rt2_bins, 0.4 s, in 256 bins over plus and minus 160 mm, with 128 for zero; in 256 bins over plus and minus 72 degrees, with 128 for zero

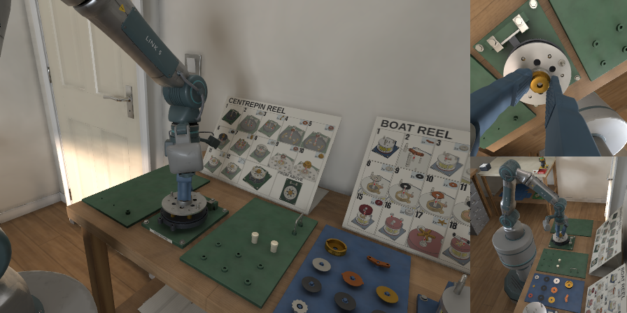R 219 -359 88, -14 3 -99, -96 26 14, 26. Base. Camera -368 -244 431, 86 -35 -37, -35 -93 7

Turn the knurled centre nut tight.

0 130 131 128 128 128 84 198 128 128 128
